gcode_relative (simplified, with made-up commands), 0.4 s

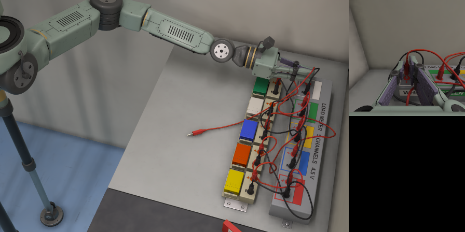R 1010 98 95, 94 -32 -8, -32 -95 0, 12. Base. Camera 621 -873 1084, 1 64 -77, 100 -2 -1

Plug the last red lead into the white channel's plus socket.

G91 G1 X-0.1 Y0.0 Z-4.3 A0.0 B0.0 C0.0 S9.7
